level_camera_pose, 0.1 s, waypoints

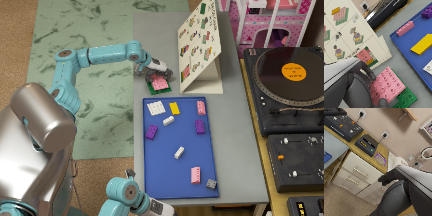R 19 1250 559, 0 100 0, 98 0 -18, 96, tips 15 -12 123, 21 106 124, 4 106 125. L 10 1468 1338, -1 100 0, -96 -1 -27, 30, tips 16 -16 108, 16 -78 107, 6 -45 63. Base. Camera 1500, 1 78 63, 100 -2 0
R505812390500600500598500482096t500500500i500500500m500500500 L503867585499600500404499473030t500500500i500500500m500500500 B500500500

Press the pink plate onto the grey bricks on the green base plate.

R505813390500600500598500482096 L503872585495600499404494474015t501494500i501505499
